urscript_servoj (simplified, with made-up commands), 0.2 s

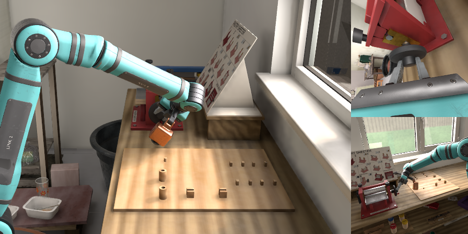R joints -45 13 105 56 83 111, 391 591 864, -70 46 -55, 70 30 -64, 32. Base. Camera 994 -901 1459, -32 88 -35, 94 35 2
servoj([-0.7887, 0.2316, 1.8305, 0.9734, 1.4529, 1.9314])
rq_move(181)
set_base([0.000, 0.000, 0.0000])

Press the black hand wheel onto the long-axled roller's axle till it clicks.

servoj([-0.7805, 0.2302, 1.8310, 0.9685, 1.4627, 1.9258])
rq_move(255)
set_base([0.000, 0.000, 0.0016])
